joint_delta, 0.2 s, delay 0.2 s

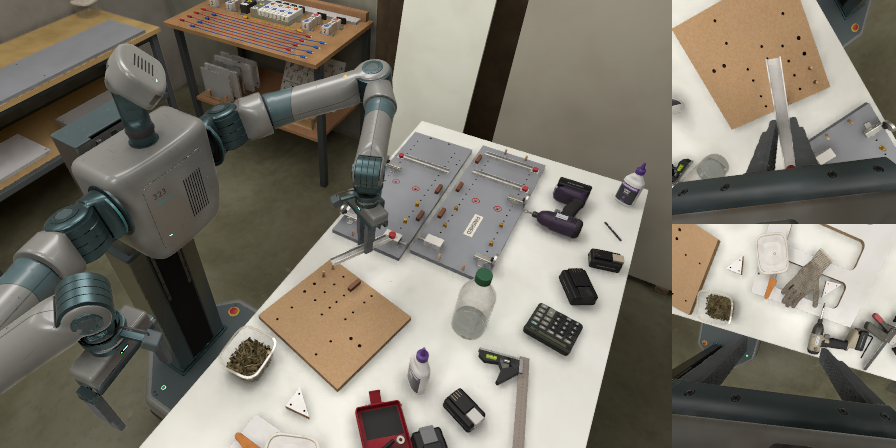R joints 103 71 -71 123 -68 114 -133, 425 -398 1165, 0 0 -100, 18 -98 0, 122. L joints 105 50 -107 120 96 -80 -50, 517 249 989, 0 -1 -100, -88 47 0, 21. Torso joints 714. Base. Camera 939 -532 1971, -39 59 -71, 84 54 -2

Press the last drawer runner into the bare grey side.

R498500499501498499500500 L516600471413498479642479 T502 B500500500
